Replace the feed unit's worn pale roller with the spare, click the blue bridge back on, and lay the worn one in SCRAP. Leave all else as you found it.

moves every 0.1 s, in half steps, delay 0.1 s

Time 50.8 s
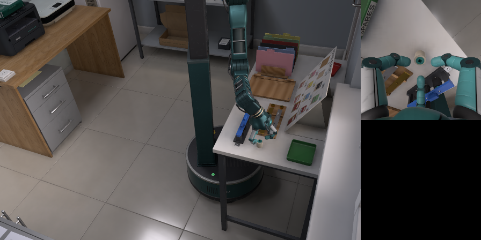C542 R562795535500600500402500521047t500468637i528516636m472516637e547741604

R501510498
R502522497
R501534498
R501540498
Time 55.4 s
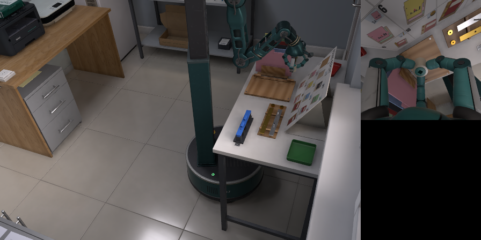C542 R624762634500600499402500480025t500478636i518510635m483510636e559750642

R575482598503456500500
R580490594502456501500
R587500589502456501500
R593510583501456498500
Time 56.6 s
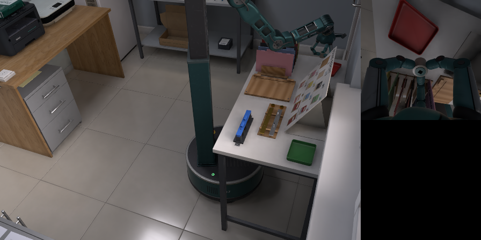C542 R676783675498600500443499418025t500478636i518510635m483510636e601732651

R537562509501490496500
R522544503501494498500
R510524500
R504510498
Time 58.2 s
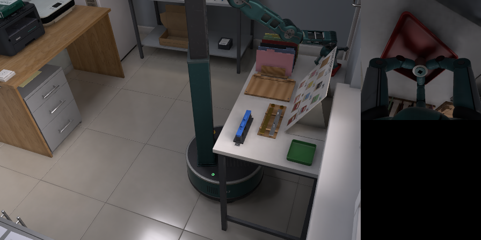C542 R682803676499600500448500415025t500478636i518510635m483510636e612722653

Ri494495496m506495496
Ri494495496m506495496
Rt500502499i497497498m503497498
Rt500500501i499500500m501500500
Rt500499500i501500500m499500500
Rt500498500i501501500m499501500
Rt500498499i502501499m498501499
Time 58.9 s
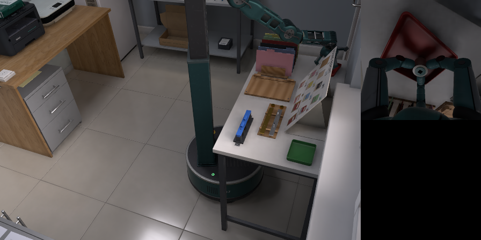C542 R682803676500600500448500415028t500476637i519511636m482510636e612722653

Rt500497500i502501500m498501500
Rt500492500i508504500m492505500
Ri508504501m492505501
hold
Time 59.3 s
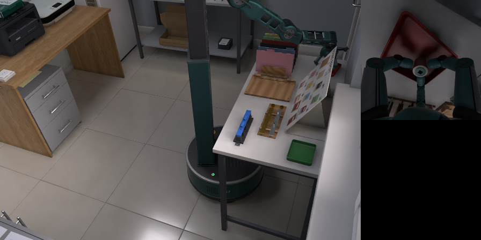C542 R682803676500600500448500415039t500470636i523514636m477513636e612722653

hold
R500496500
R500490500
R498476499
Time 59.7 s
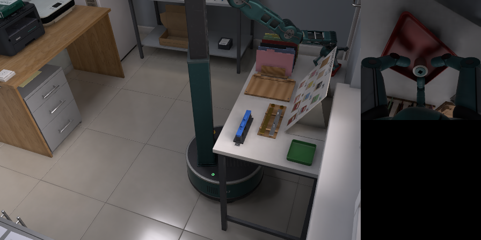C542 R682803676500600500448500415047t500467636i527516636m473516637e611723653

R496458499
R487440498
R472424495
R459414493
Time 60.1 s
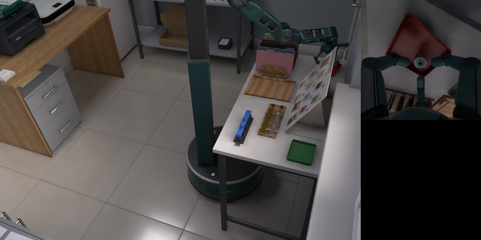C542 R680793676500600500448500415047t500467636i527516636m473516637e605730652

R453412491
R457426492
R469448492
R482470494
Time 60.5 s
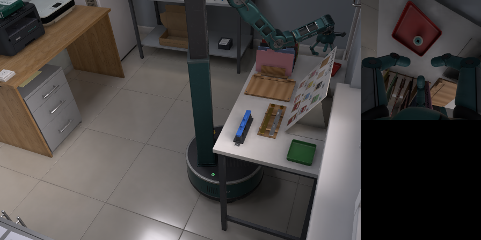C542 R671776674501600500448501415047t500467636i527516636m473516637e598735651

R494488498
hold
R502500501500500500500
hold
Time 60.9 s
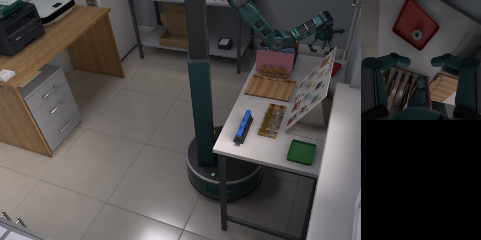C542 R670773674500600500447500415047t500467636i527516636m473516637e598735651

hold
hold
hold
hold
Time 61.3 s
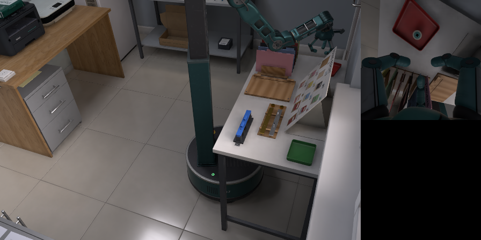C542 R670773674500600500447500415047t500467636i527516636m473516637e598735651

hold
hold
hold
hold
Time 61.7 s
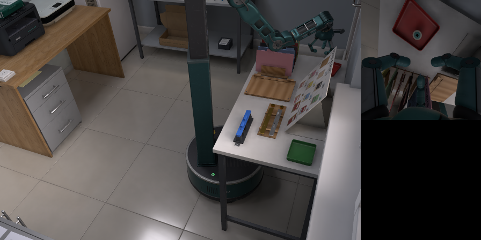C542 R670773674500600500447500415047t500467636i527516636m473516637e598735651

done
